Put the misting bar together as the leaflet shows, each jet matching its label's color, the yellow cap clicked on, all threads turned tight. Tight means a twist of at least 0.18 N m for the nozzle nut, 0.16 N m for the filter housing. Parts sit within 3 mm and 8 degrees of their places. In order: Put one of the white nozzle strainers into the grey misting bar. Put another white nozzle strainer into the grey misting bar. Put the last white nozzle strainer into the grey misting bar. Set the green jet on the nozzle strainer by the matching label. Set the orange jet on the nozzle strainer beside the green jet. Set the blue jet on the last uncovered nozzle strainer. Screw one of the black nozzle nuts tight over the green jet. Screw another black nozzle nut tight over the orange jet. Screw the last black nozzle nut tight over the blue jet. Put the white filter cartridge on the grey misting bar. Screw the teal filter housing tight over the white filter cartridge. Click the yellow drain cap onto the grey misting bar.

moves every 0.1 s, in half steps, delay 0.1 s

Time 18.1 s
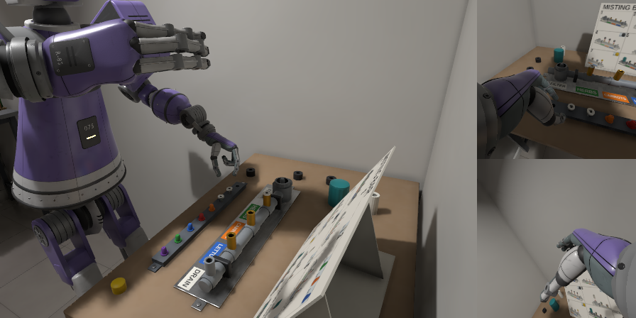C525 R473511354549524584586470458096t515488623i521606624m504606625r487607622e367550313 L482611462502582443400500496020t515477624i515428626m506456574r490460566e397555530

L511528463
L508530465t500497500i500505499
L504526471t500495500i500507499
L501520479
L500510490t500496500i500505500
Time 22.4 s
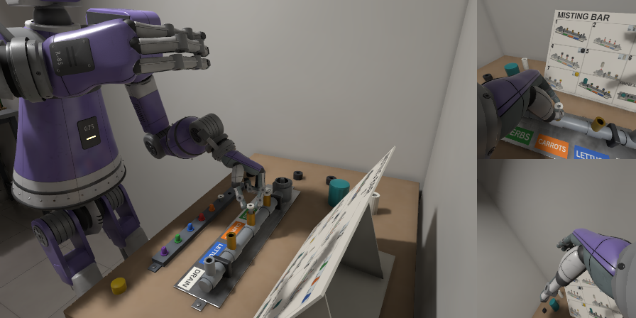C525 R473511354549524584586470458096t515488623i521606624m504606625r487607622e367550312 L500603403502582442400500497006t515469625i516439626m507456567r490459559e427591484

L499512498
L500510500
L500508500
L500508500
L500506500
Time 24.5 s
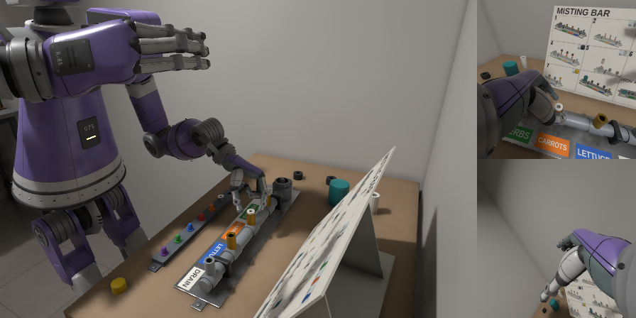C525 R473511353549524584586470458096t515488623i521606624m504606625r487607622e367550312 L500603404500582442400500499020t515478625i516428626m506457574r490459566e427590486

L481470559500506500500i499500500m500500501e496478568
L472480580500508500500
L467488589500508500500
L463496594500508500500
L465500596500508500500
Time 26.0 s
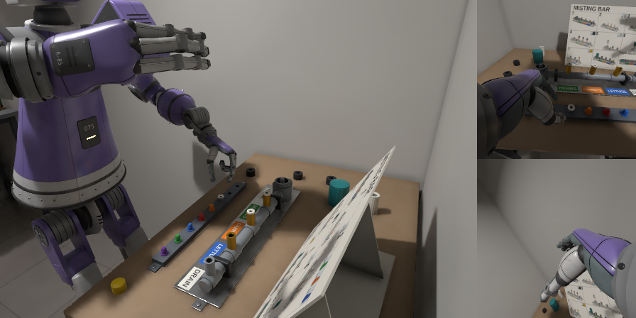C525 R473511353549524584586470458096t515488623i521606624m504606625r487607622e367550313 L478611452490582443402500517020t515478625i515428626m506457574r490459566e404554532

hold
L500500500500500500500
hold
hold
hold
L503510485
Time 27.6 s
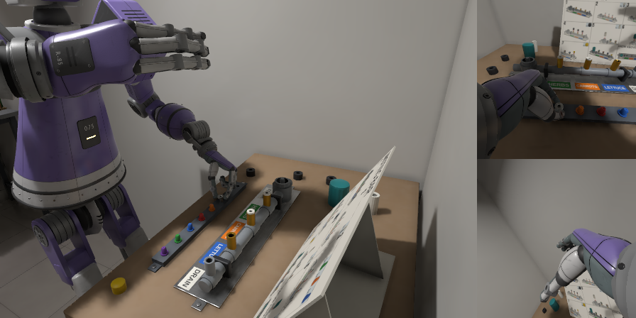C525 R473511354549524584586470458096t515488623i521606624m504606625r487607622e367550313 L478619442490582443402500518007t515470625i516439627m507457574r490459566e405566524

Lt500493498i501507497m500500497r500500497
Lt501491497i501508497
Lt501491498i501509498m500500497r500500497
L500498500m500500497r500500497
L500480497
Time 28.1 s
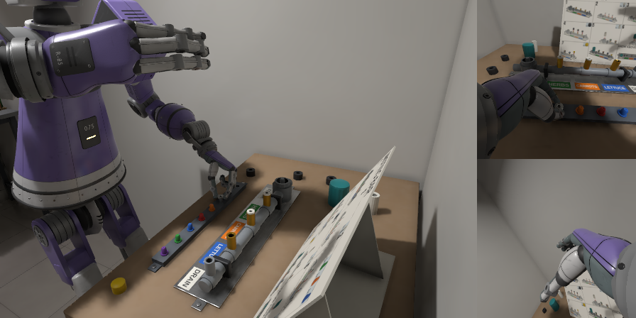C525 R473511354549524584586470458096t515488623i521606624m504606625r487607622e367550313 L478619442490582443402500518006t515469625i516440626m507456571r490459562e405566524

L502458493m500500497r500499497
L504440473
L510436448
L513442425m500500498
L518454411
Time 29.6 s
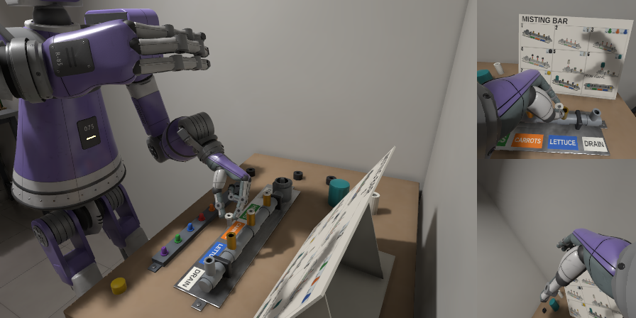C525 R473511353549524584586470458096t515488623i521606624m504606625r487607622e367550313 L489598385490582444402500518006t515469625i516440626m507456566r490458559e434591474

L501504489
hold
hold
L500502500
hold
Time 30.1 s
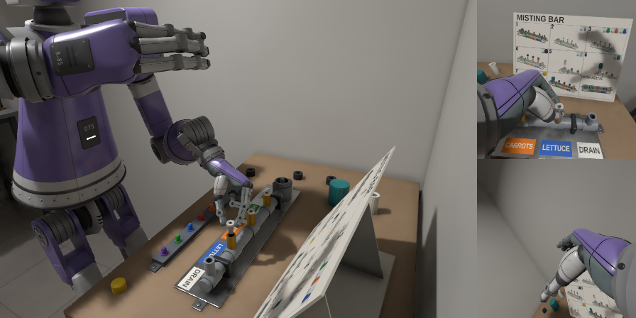C525 R473511354549524584586470458096t515488623i521606624m504606625r487607622e367550313 L489599382490582443401500517006t515469625i516440626m507456566r490458559e435591474

L500500500
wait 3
L500502500
L498504501
L498506501
L498510501
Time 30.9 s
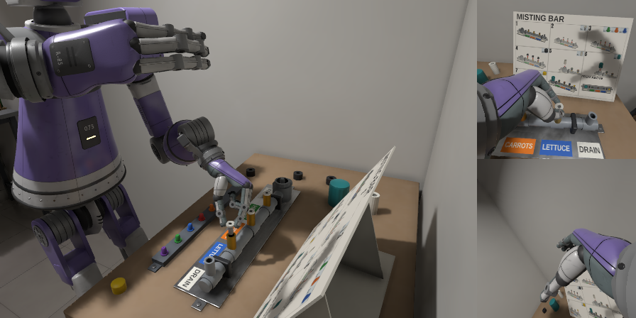C525 R473511354549524584586470458096t515488623i521606624m504606625r487607622e367550313 L489600382490582443401500517006t515469625i516440626m507456566r490458559e435591474

L500512500
L500512500
L500510500
L500510500
L500512500
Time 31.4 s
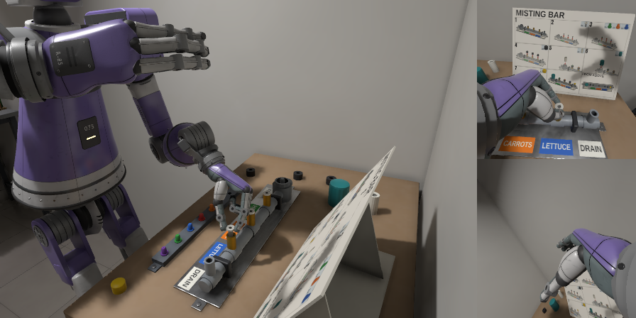C525 R473511354549524584586470458096t515488623i521606624m504606625r487607622e367550313 L489603382490582443401500517006t515469625i516440626m507456566r490458559e434591475

L500512500
L500510500t502492498
L500510500
L500508500
L500504500
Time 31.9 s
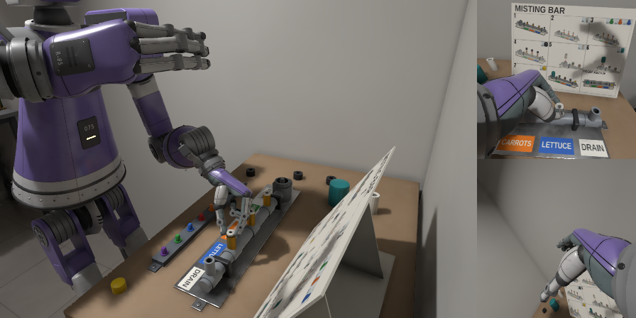C525 R473511354549524584586470458096t515488623i521606624m504606625r487607622e367550313 L489605382490582443401500517006t516469625i516440626m507456566r490458559e433591476

L500502500
hold
hold
L500502500500502500500t500496499i500504499
Lt499500500i500501500
L500500500500502500500t500501500i500499500
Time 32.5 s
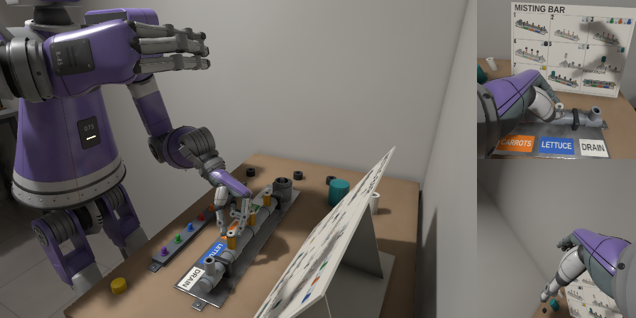C525 R473511354549524584586470458096t515488623i521606624m504606625r487607622e367550313 L489606382490582443402500518006t516469625i515440626m507456566r490458559e433591476

Lt500502500i500498500
Lt500502500
Lt500503500i499497500
Lt500507500i500491499m500500502r500501503
Lt500508500i500490499m500500505r500501505
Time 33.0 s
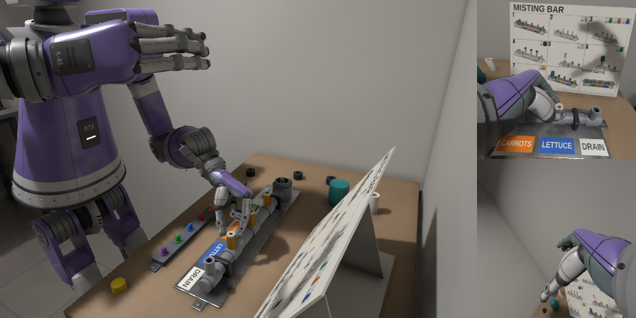C525 R473511354549524584586470458096t515488623i521606624m504606625r487607622e367550313 L489606382489582444402500518011t516473625i515437627m507456566r490458559e433591476

Lt499504499r500501505
Li499497500m499500505r500500504
L498498501
L498482504500506500500i500501500
L493462511502514499500m500500502
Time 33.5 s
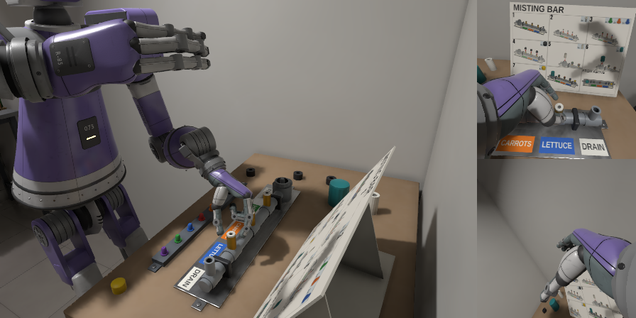C525 R473511353549524584586470458096t515488623i521606624m504606625r487607622e367550313 L489605383489582444402500519021t515478624i515428626m506457573r490459565e434591477

L478456533502524499500
L458466560503530500500t500499501i500504500
L441484576503532500500t500498500i500504499
L429502578503532500500t500494499i500507498m500500497r500500498
L426524568503532500500t500499500i500501500m500499500r500500501
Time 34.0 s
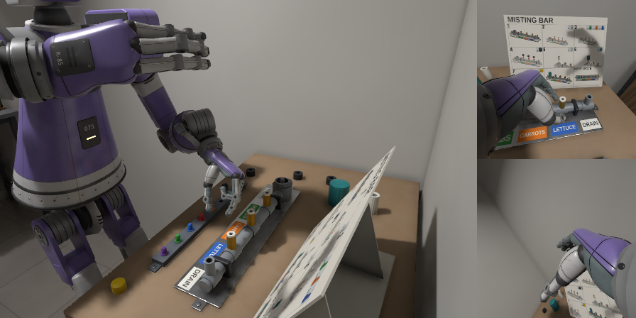C525 R473511354549524584586470458096t515488623i521606624m504606625r487607622e367550313 L478597396477583449409500542017t515477624i515432625m506457574r490459566e436585498

L428540554502534499500t500497500i500503500m500500499r500501500
L438552532502534499500t500497500i500504500m500500498r500500498
L453552512502532499500t500500501i500499500m500500501r500500501
L470544498503528500500t500501500r500500501
L484530493503520500500
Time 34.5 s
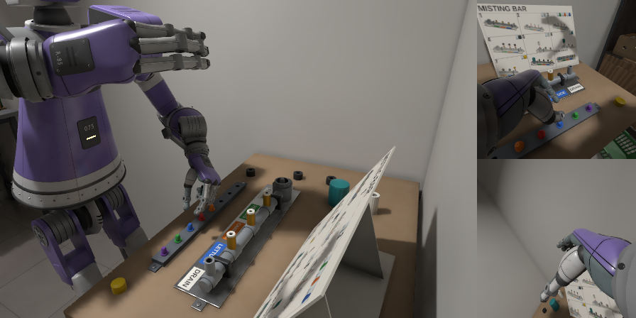C525 R473511354549524584586470458096t515488623i521606624m504606625r487607622e367550313 L462609406465584460425500567013t515474624i516434625m506457573r490460565e435577512

L494516492500512500500
hold
L500500500500500500500
hold
hold
hold
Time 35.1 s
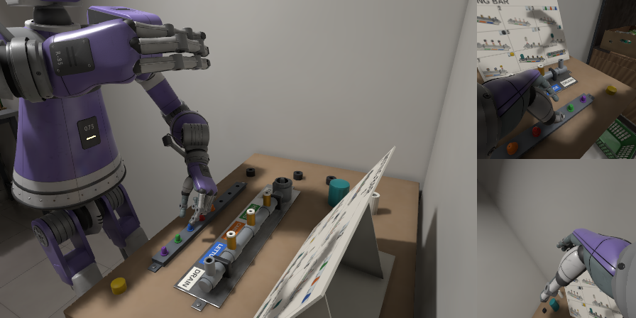C525 R473511354549524584586470458096t515488623i521606624m504606625r487607622e367550313 L460612405462585463430500572015t515474624i516432625m506456574r490460566e437577512

hold
L493510488
L486522473
L482530468
L479530471t500498500i499502500
L481526480t500495500i500504500
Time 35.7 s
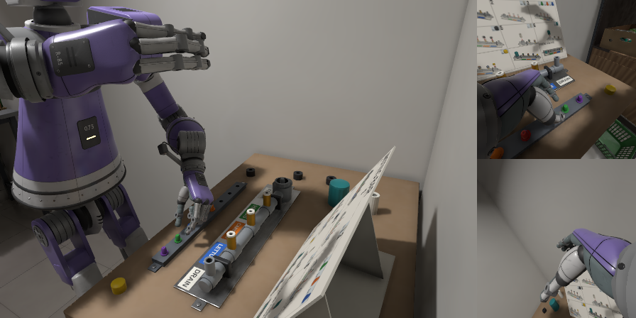C525 R473511353549524584586470458096t515488623i521606624m504606625r487607622e367550313 L457617399462585463430500572015t515474624i515432625m506456574r490460566e433581506

L487520487i500504500
Lt500496500i500505500
L499502498t500497500i500504500
Lt500497500i500505500
L500500500t500497500i501505500
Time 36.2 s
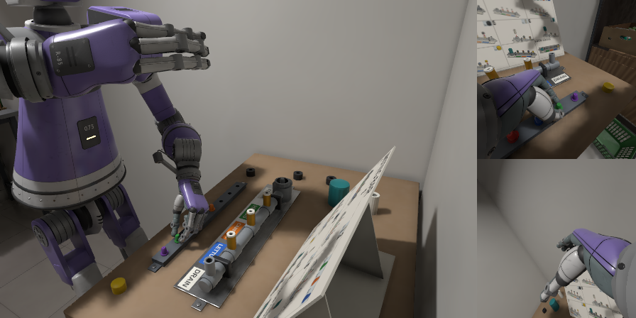C525 R473511354549524584586470458096t515488623i521606624m504606625r487607622e367550313 L455620398462585463430500572005t515468624i516439625m506456574r490460566e432582504

Lt500497500i501505500
Lt500496500i501505500
Lt499500500i500501500
Lt500497499i500505498m500500499r500500499
L500498500m500500497r500500497
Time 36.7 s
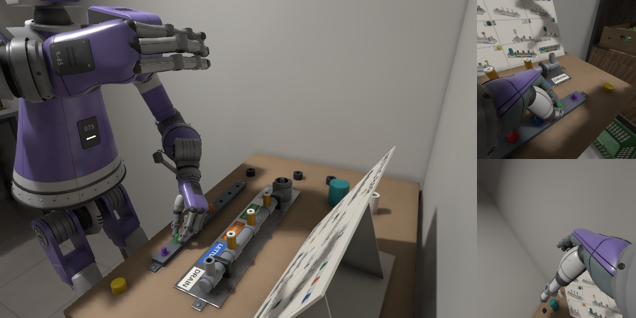C525 R473511354549524584586470458096t515488623i521606624m504606625r487607622e367550313 L455620398462585463430500572002t515466624i516442626m506456574r490460566e431582504

L500480500500490500500t501495499i501506499
L505458503500478500500i501505499m500500497r500500497
L523440515500466500500m500500497r500499498
L544434526500458500500r500499498
L567444535502454499500e480504491
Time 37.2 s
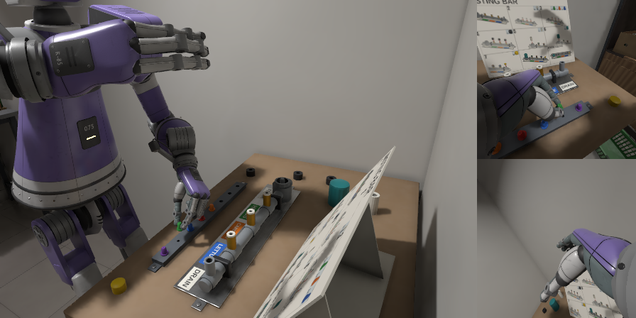C525 R472511354549524584586470458096t515488623i521606624m504606625r487607622e367550313 L460608400471585455416500554002t515466625i516443626m506456569r490459561e424584503

L584454543502452499500
L588468545500454500500
L589478546500454500500
L592482546500452500500
L593488545500452500500
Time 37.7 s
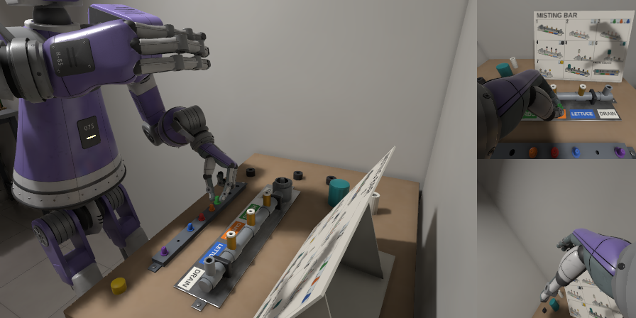C525 R473511354549524584586470458096t515488623i521606624m504606625r487607622e367550313 L485599412493585447401500513002t515466625i516443626m506456569r490459561e422586498

L592494544502452499500
L585498541502454499500
L573502536502452499500
L560504529500454500500e508516447
L541506518500462500500e507512458
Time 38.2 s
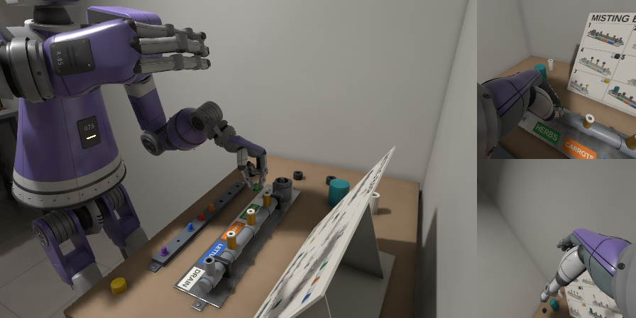C525 R473511354549524584586470458096t515488623i521606624m504606625r487607622e367550313 L507599423516585449405499469002t515466625i516443626m506456569r490459561e424590486

L526508510502470499500e507506474
L513504503502484499500e507500489
hold
hold
hold
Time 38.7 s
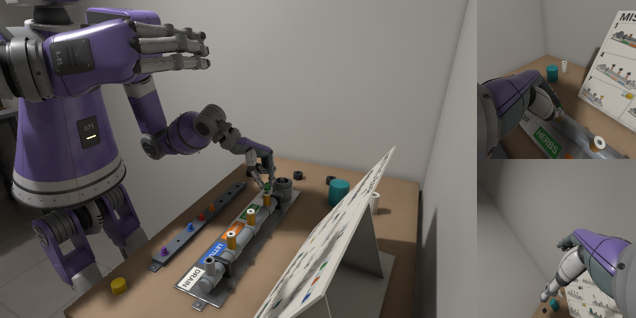C525 R473511354549524584586470458096t515488623i521606624m504606625r487607622e367550313 L511600424523585452410500456002t515466625i516443626m506456569r490459561e426591482

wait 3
L498502501
L498506501497500503500
L501508502
L500510500
L500510500
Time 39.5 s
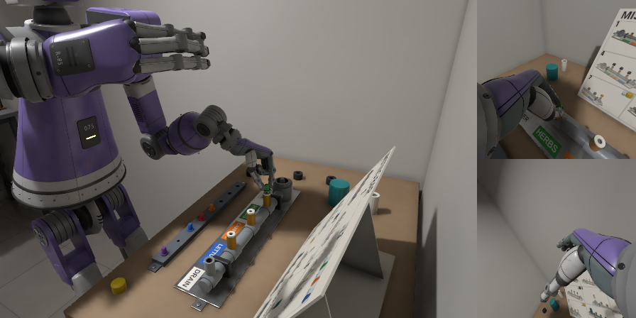C525 R473511354549524584586470458096t515488623i521606624m504606625r487607622e367550313 L511601424522584451410498456002t515466625i516443626m506456569r490459561e425591483

L500510500
L500508500
hold
hold
hold
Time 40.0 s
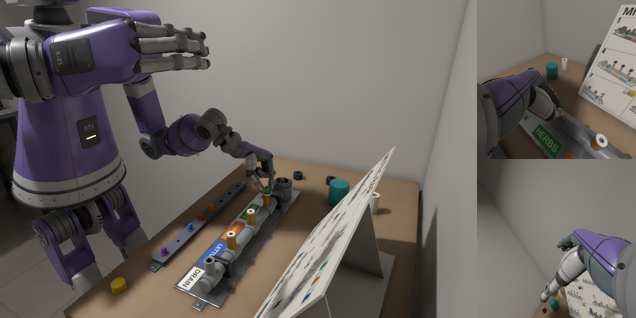C525 R473511354549524584586470458096t515488623i521606624m504606625r487607622e367550313 L511603424522584451410498456002t516466625i516443626m506456569r490459561e424591483

Lt500497499i500502499
L500500500500502500500t499500500i500501500
Lt500501500i500499500
Lt500502500i500499500
Lt500503500i500498500
Lt500503500i499497500
Lt500508500i499490500m500500502r500500502
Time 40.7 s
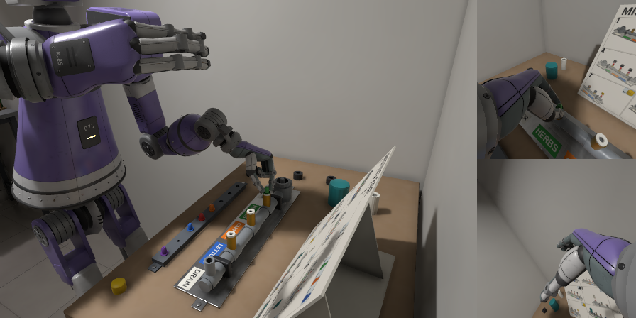C525 R473511354549524584586470458096t515488623i521606624m504606625r487607622e367550313 L511603424522584451410498457005t515469625i516441626m506456569r490459561e424591483

Lt500506500r500501503
Lt500504500m500500502r500501504
Lm500500502
L500498500m500500502r500500502
L498482501499506498500m500500502
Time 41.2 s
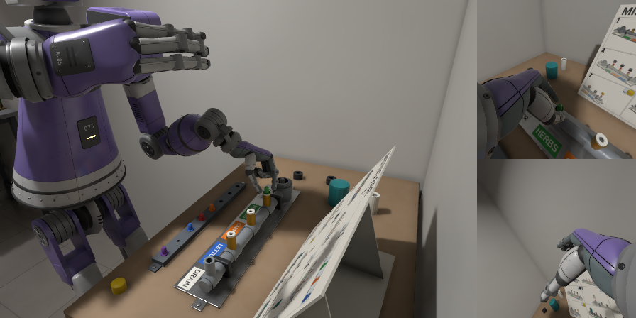C525 R473511354549524584586470458096t515488623i521606624m504606625r487607622e367550313 L511603424522584451410498457016t515475625i515432626m506456572r490460565e424591483

L497464505499514498500m500500502
L476464525498522501500
L453474546498530501500
L433486557499536498500e453454620
L424498559497538497500e439436627
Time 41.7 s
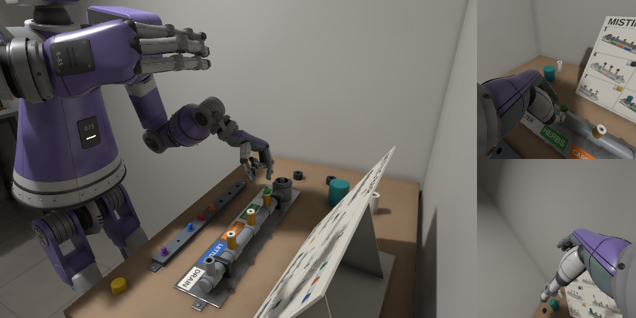C525 R473511353549524584586470458096t515488623i521606624m504606625r487607622e367550313 L504596431512584447403498475016t515475625i515431626m506456574r490460566e421585501

L419512556497538500500e427422616
L420524547497538500500
L424536533497538500500
L431552520498536501500
L450552502497536500500
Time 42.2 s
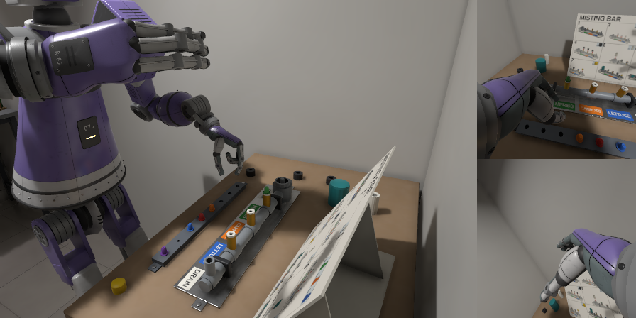C525 R472511354549524584586470458096t515488623i521606624m504606625r487607622e367550313 L482602443494583444401499510016t515475625i515431626m506456574r490460566e406563526

L468550490497536500500
L483538485498530501500
L493526488500524500500
L497512493500514500500
L499504498
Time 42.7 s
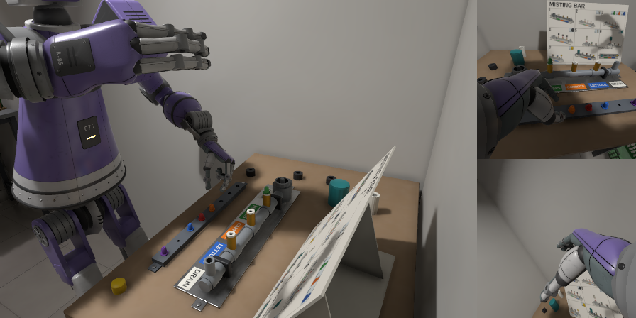C525 R473511354549524584586470458096t515488623i521606624m504606625r487607622e367550313 L475612441479582447407500537016t515475625i515431626m506456574r490460566e417556533

hold
hold
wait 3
L499510483
L498520468
L497526461
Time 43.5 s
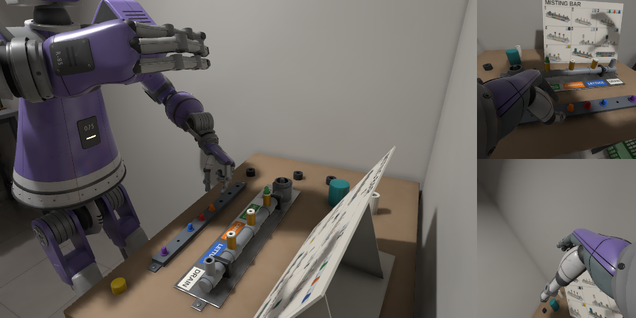C525 R473511354549524584586470458096t515488623i521606624m504606625r487607622e367550313 L474614439478582447407500537016t515475625i515431626m506456574r490460566e417560531

L493530462t500496500i500505500
L492526471499500498500t500494500i500507500
L492518481t500494500i500507500
L495510491t500495500i501507500
Lt500495500i501507500
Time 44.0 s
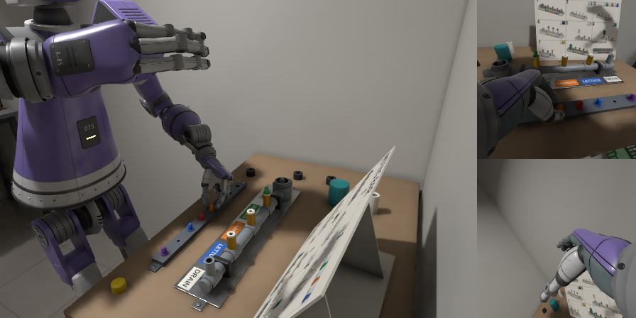C525 R473511354549524584586470458096t515488623i521606624m504606625r487607622e367550313 L472620431479582447407500537007t515470625i515438626m506456574r490460566e415567524

Lt500495500i501507500
Lt500495500i501506500
Lt500497499i501505498
L500500500t500495498i501508497m500500498r500500498
Lm500500497r500500497
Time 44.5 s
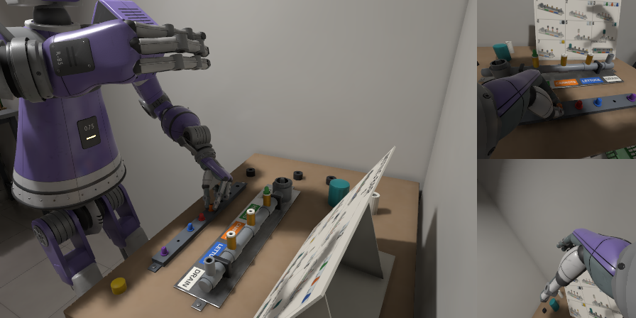C525 R473511354549524584586470458096t515488623i521606624m504606625r487607622e367550313 L473620431479582447407501537002t515466625i516443627m506456574r490460566e415568524

Li501506498m500500497
L500496500t501495499m500500497r500500497
L500478500500492500500
L502456496500484500500
L516438482500476500500
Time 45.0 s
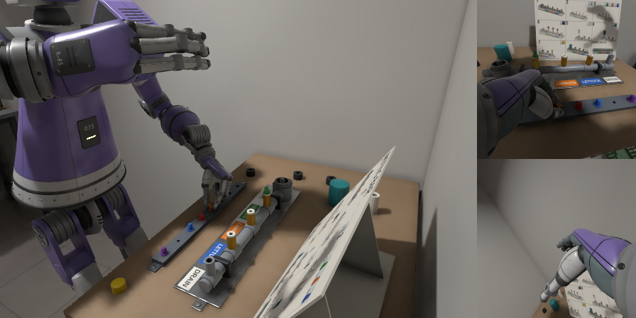C525 R473511354549524584586470458096t515488623i521606624m504606625r487607622e367550313 L473617431481582446406501534002t515467625i517444626m506456570r490460561e411569523

L533428465500470500500
L552436447500468500500
L565452434500468500500
L568468429500468500500i500505498m500500499r500499499e546568375
L568480429500468500500e548552376
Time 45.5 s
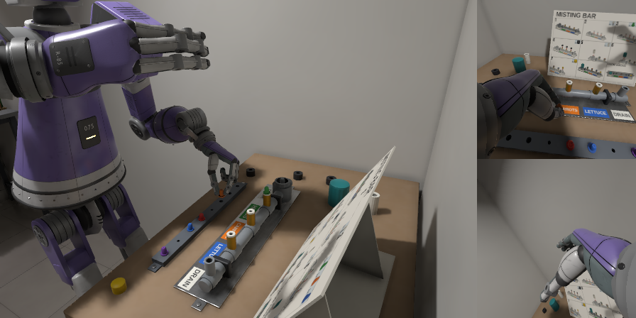C525 R473511354549524584586470458096t515488623i521606624m504606625r487607622e367550313 L486601418497582442400500507002t515467625i517444626m506456570r490460561e413587496

L559490436500466500500e549532398
L546496449500468500500e547516431
L533502465500474500500e533508452
L521506478502480499500e516504469
L510504490
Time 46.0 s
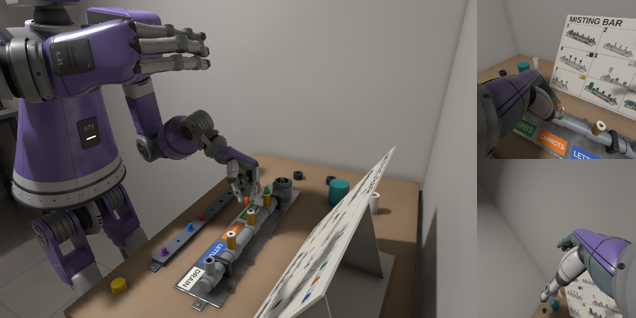C525 R473511353549524584586470458096t515488623i521606624m504606625r487607622e367550313 L499600404512582444402500479002t515467625i516444626m506456569r490459560e423592477

hold
L500502500
hold
hold
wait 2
L498502501500500503500
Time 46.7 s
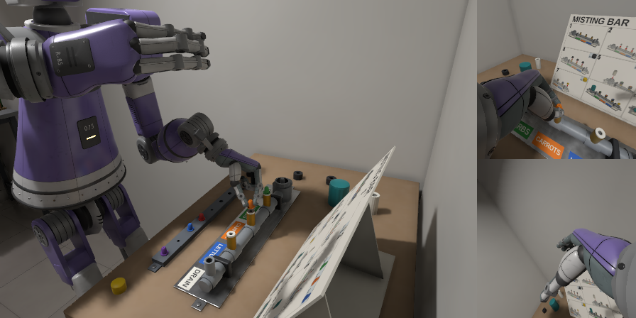C525 R473511354549524584586470458096t515488623i521606624m504606625r487607622e367550313 L500600403514582444403501476002t515467625i516444626m506456569r490459560e424592477

L498504501498500507500e512498506
L501506502498500507500t502494498i501505499e520498512
L501510502e518496516
L500510500500500503500e510496512
L500508500e504498505
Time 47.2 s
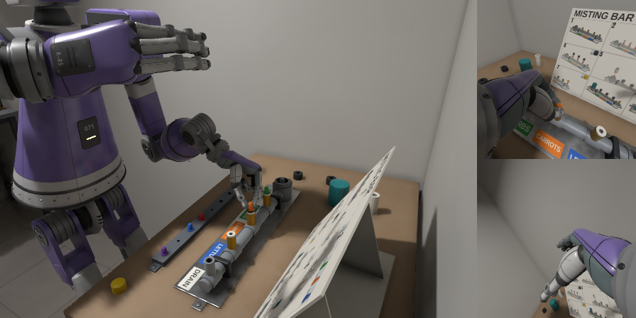C525 R473511354549524584586470458096t515488623i521606624m504606625r487607622e367550313 L500602403510582444403496476001t516466624i516443626m506456569r490459560e427591479

L500508500e500500503
L500508500e498500501
hold
hold
hold
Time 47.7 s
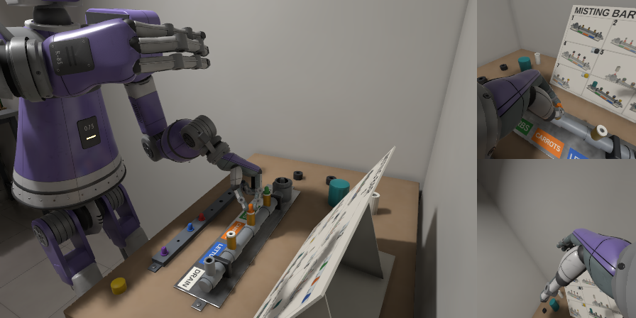C525 R473511354549524584586470458096t515488623i521606624m504606625r487607622e367550313 L500603403510582444403496476001t516466624i516443626m506456569r490459560e427591480

Lt500498499i500503499
L500500500500502500500t500499500i500499500
Lt500501500
Lt500501500i500498500
Lt500502500i500498500
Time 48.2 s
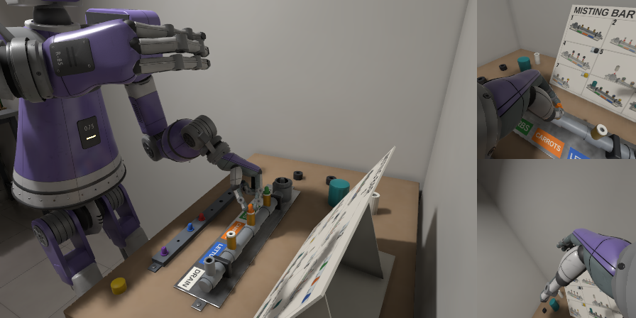C525 R473511354549524584586470458096t515488623i521606624m504606625r487607622e367550313 L500603403510582443403496477003t516467624i516441626m506456569r490459560e427591480

Lt500503500i499497500
Lt500508500i499490499m500500502r500501502
Lt500508500m500501503r500501504
Lt500504500m500501504r500501504
Li500498500m500500502r500500503
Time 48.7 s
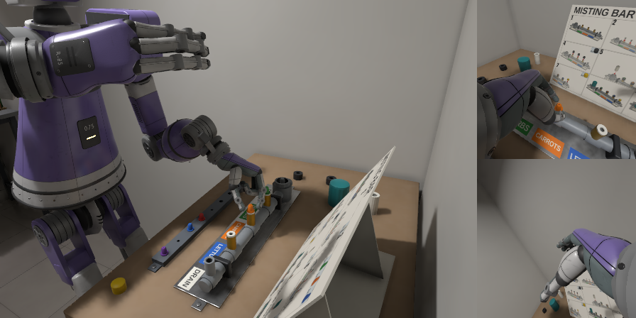C525 R473511354549524584586470458096t515488623i521606624m504606625r487607622e367550313 L500603403510582443403496477016t516475624i515432625m507457572r490460564e427591480

L500498500m500500502r500500502
L503484500502506499500
L503466500502512499500m500500502
L496460514502520499500t499500500
L481466531502530499500
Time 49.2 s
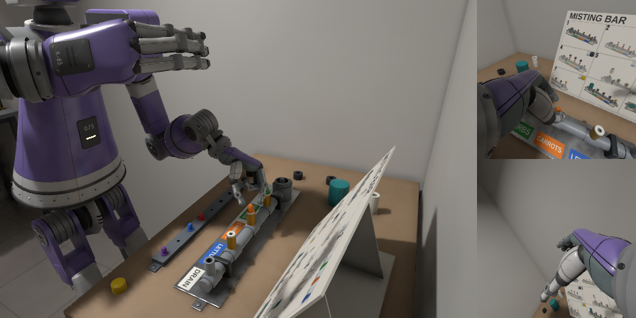C525 R473511353549524584586470458096t515488623i521606624m504606625r487607622e367550313 L500597404506582444401497485015t516475624i515431626m507457574r490460566e431590483

L456482544502536499500
L431504548502538499500
L416520545502538499500e462454611
L412526538502538499500
L416534530502536499500
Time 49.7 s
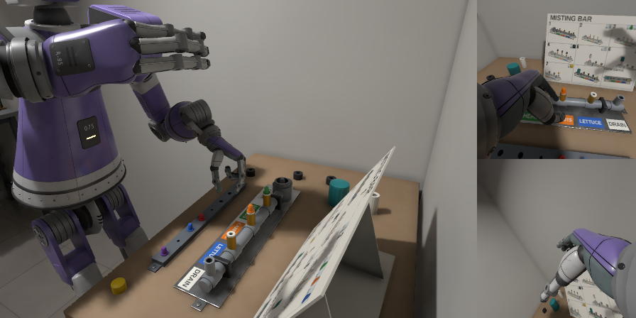C525 R472511354549524584586470458096t515488623i521606624m504606625r487607622e367550313 L481599416488584447402498520016t515475624i515431625m507457574r490460566e425580509

L424542521502536499500
L435546509502538499500
L455544498500536497500
L472536491500532497500
L487526490502524499500
